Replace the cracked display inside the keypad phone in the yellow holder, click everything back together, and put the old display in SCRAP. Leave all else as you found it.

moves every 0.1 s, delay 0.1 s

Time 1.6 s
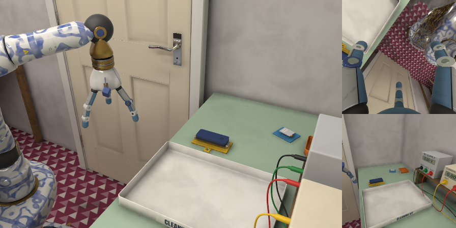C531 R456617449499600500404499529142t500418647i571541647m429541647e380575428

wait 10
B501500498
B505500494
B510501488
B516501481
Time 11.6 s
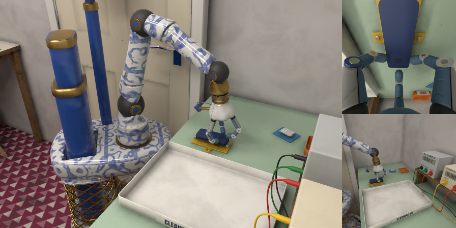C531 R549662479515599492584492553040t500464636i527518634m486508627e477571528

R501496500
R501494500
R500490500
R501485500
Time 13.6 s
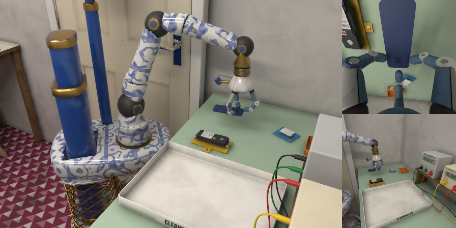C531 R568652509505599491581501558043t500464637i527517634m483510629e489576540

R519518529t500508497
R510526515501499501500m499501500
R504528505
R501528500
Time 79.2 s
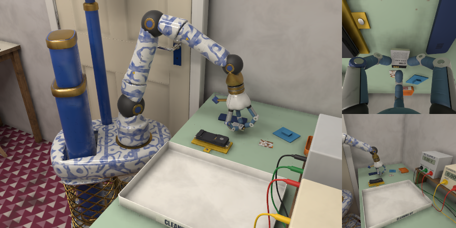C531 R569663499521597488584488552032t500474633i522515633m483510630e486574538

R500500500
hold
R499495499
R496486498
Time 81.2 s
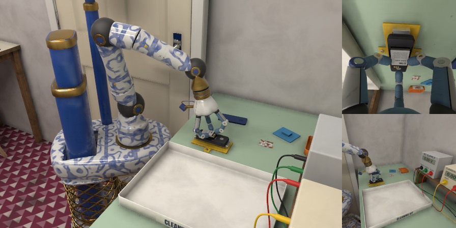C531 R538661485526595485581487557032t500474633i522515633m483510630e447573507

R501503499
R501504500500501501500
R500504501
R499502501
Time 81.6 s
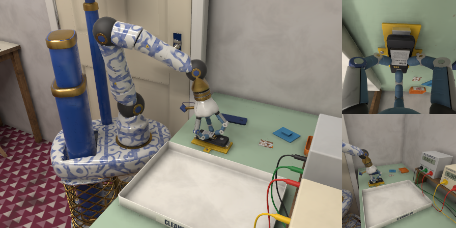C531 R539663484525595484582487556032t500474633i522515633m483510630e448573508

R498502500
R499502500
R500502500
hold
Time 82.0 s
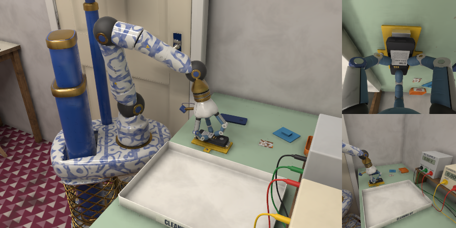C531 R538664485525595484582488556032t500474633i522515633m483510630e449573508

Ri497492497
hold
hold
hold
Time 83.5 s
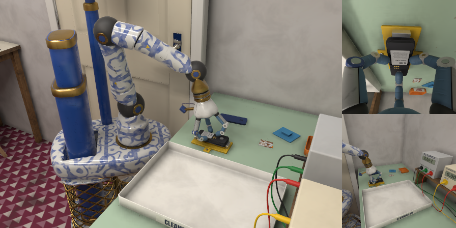C531 R538664485525595484582488556042t500470633i527517632m479513630e449573509

Rt500502499i495496498m501499500
Rt500503499i495496498m504497498
Rt500504498i494496498
Rt500499500i502501501m496502501
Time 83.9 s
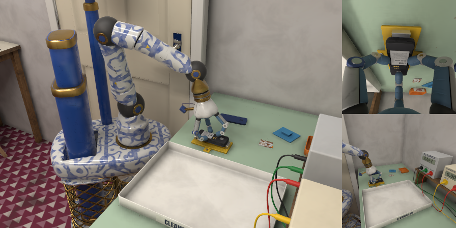C531 R538664485525595484582488556038t500471632i524514631m479512631e449573509

R500499500i503501502
R500498500m495503502
R500497500
R501493501
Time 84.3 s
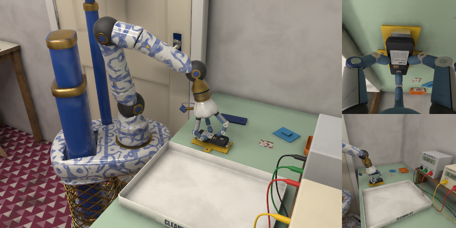C531 R538663485525595484582488556043t500470632i526515633m475514632e449573509

R502486503i500500499
R509486512
R520491525501501501500
R529497536502501501500
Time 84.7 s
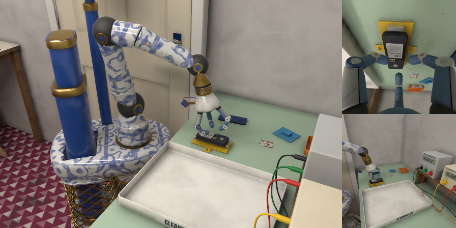C531 R540659487526595484582487556044t500470632i526515632m474515632e448573509

R532500539502500501500
R532502540502500502500
R533503540502500502500
R532503540502500501500
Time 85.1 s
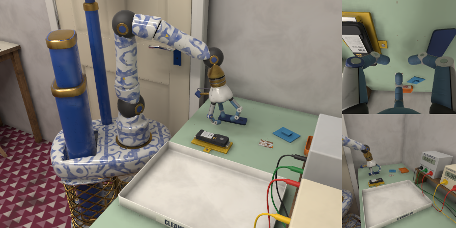C531 R554659505522597486583489555044t500470632i526515632m474515632e463570520

R532503540502501501500
R528502536502501501500
R524502530502500501500
R515501519
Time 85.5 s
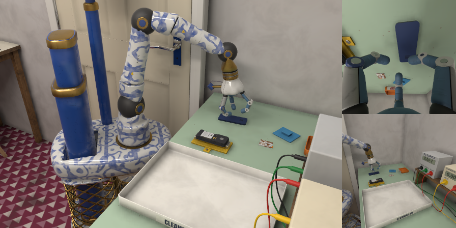C531 R566660519520597488584490553044t500470632i526515632m474515632e477572536

hold
R501500501501500499500
hold
hold
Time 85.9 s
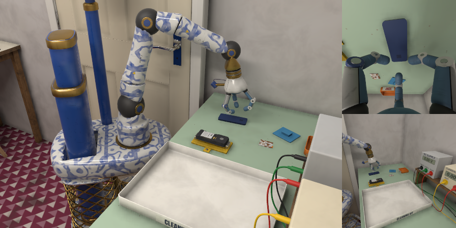C531 R570660524520597489584489554044t500470632i526515632m474515632e481573540

hold
hold
R500499499
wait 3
R499502500500498500500t500496503i504503504m495503504
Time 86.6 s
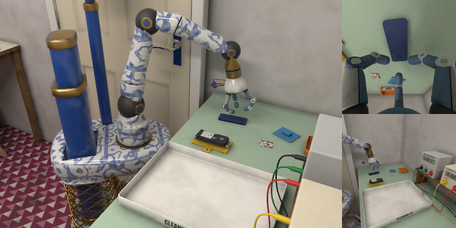C531 R570660524520597489584489553044t500470632i526515632m474515632e481573540

R499505500500496500500t500493507i508505509m491505509
R498507500500495500500t500492508
R498507500500495500500
R498507500500496500500m499501502
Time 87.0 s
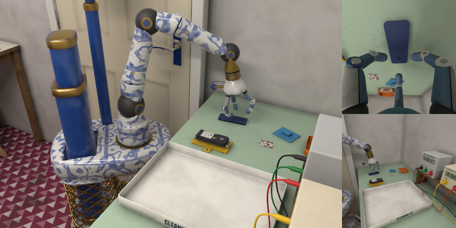C531 R569662524520597490581489557059t500463639i533519639m467519640e480573539

R499507500500497500500t500499501
R499507500500497500500
R500507500
R500507500
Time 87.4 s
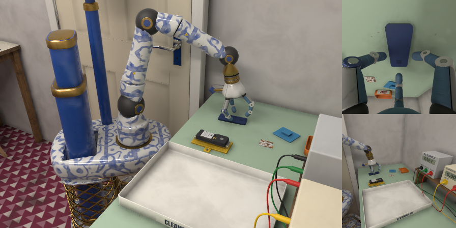C531 R569665524521597491578489562063t500461642i534520641m466520642e481573539

R500507500
R500507500
R500507500
hold
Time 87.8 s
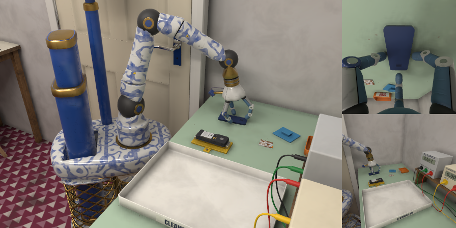C531 R569668524521597491578489562063t500461641i534520641m466520642e482574540

hold
R500501500
Rt500499501
Rt500501499i497498497m503499497
R500502500t500504494i495497494m504497494
R500503500m504498494
R500503500i496498494m504498494
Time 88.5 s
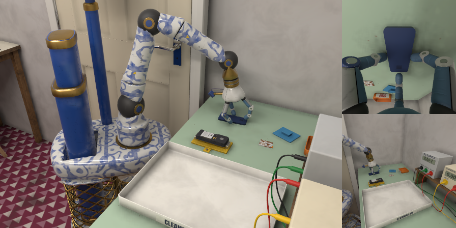C531 R569669524521597491578489562055t500464638i530518637m469518638e483574540

R500502500t500501498m503498496
Rt500501502i499499500m501499500
Rt500501504i497497500m503498500
Ri496496500m503498500
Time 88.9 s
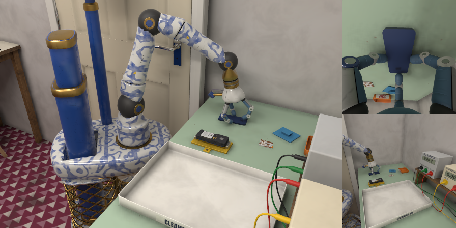C531 R569670524521597491578489562052t500465636i529518634m472516634e483574540

Rt500503500i494495496m505497496
R501499500t500506496i492494495m506497496
R501496500t500507495e499500503
R500491500i494494497
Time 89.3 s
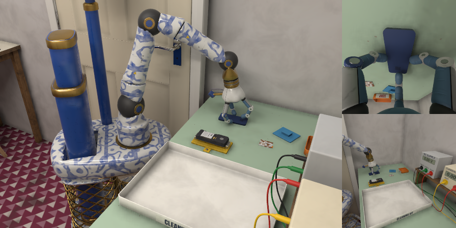C531 R568670524521597491578489562047t500465638i527518634m477513631e483574540

R500486500i496493498
R500481499
R500480500
R500486500i496491497
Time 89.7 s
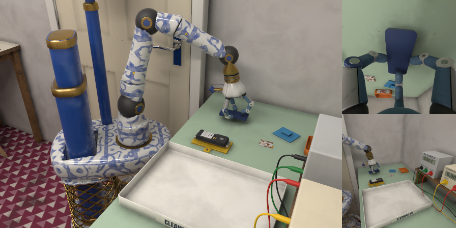C531 R569663524521597492578488562045t500465636i526519634m479512630e481573540

hold
hold
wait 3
R500500501
hold
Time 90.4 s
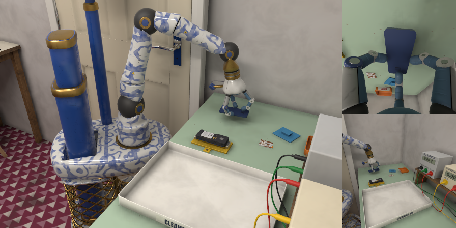C531 R569661524521597491578489562045t500465636i527518634m479512630e479573538

hold
hold
R497491496
R493482490
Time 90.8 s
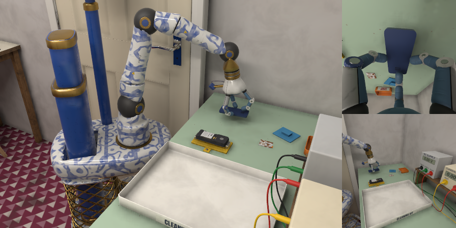C531 R569660524521597491578489562045t500465636i527518634m479512630e479573539

R485484476499501501500
R477492464
R473497457499502501500
R472499456498502501500
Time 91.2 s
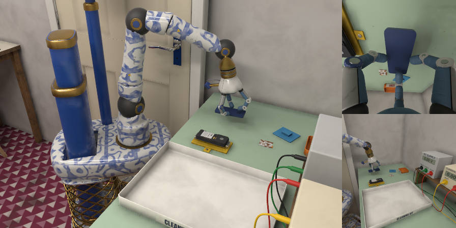C531 R563655515520597491578490562045t500465636i527518634m479512630e473571531

R472500456498502502500
R472500456498502502500
R473501457498502501500
R474503460498502501500
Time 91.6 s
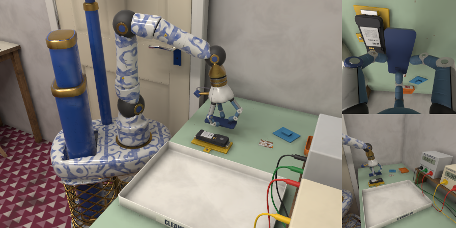C531 R549655494519598488580492559045t500465636i527518634m479512630e463570520

R482509471
R490515484
R496512494
hold
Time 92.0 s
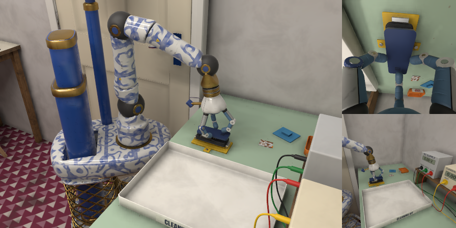C531 R543659484518597487581493558045t500465636i527518634m479512630e459570517

hold
hold
R500502500
R499504501
R499504501
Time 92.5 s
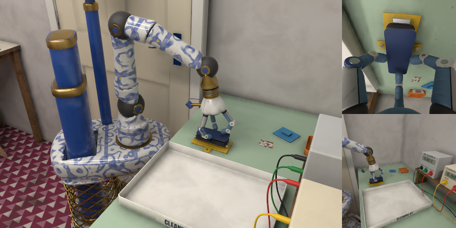C531 R542660483518597486581493558045t500465636i527518634m479512630e460570517

R500504500
R500504500
R500504500
hold
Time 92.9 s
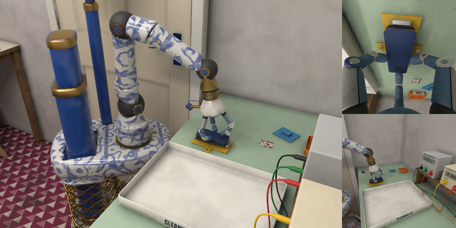C531 R542662483518597486581493558045t500465636i527518634m479512630e461570518

hold
Rt500505498i496495498
R501500500t500502499i499498499
R501499500t500499501i500500501
Rt500498502i501501502m499501500
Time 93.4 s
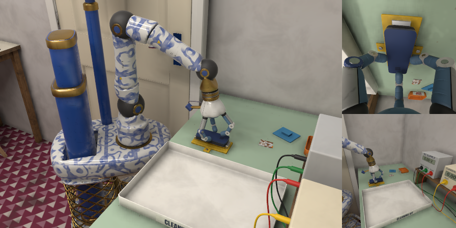C531 R542662483518598487581493558045t500465636i527518634m479512630e461570518

R500497500t500498502i502501503m498501500
R500494500t500497503i503502504m497502500e495501494
R500492500t500496505i505502507m492505507
R500492500t500498504i505501505m489506511
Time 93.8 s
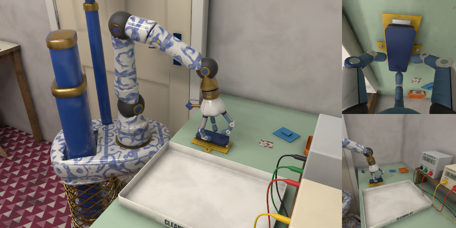C531 R542661483518597486581493558051t500461639i530520637m477514630e460570517

R500495500
R500498500m494503505
Rt500501499i501499500
hold
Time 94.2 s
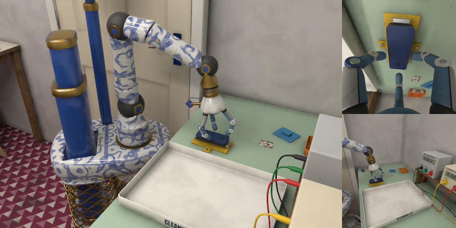C531 R542659483518597486581493558062t500460642i534520642m467519641e459570516

R499500500500501501500t500503498i498498497m502499497
R498501501501501502500t500509493i493496491m507496492
R498502501503501504500t500512491i490494491m510494492
R498502501504501505500t500509493i490494494m509494494
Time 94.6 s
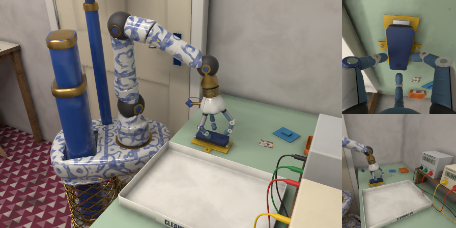C531 R542659484516598487582494557051t500467638i529517636m471517636e459570517

R498502501504502505500i497498498m504497498
R497502500504502504500i496498499m503498499
R497503501504501504500t500502500i497499500m502499500
R497502501504501505500t500495502i495497498m505498498
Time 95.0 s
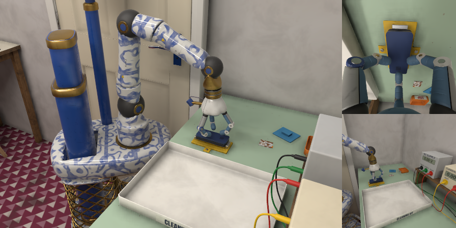C531 R541660484509599493583497555037t500473633i523513632m477513633e466570522

R497502501504502505500t500508495i485491491m516491491
R497503501504502505500t500505498i496497498m504498498
R497504500503501504500t500513494i491495495m509495495e520504514
R499506501502500502500t500498502i508505505m492505505
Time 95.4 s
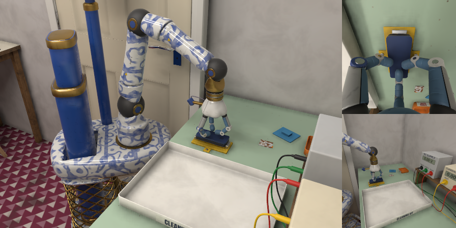C531 R539661484502600498585499553018t500478630i513507627m487507628e474571528

R500507501501500501500
R500508499
R500508500m496502502
R500510500t500498502
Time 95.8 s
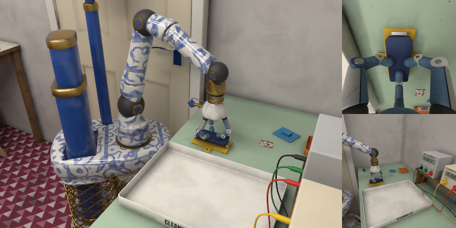C531 R539664485500600500585500553027t500478631i518511631m482511631e479572532

R500512500i503502503m496501503
R500512500i504502504
Rt500497504i504502505m495502504
Rt500497505i505502506m494502505
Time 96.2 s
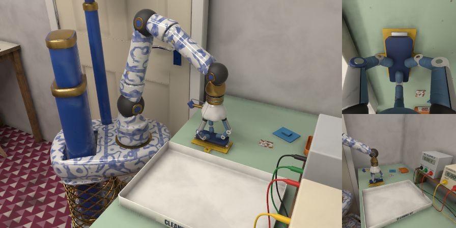C531 R539665485500600500585500553027t500477630i519511629m482511630e480572532

Ri505503506
R500509501t500494506i508504507m491503506
R500500500t500493506i509504507m490504506
R503490500t500492506i510505507m489504506
R515483499i509505505m491504504
R529481498499500499500t500500499i502501500m499500499
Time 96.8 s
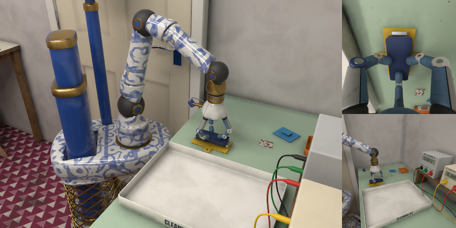C531 R539663484500600500585500553036t500474634i522512634m477513634e479572531

R543488497499500498500t500503497i496498497m504498497
R552496495499500498500i495498496m505498497
R555501495499500498500t500502498i496498497m504499498e552524506
R555501495499500497500t500501499e546525501
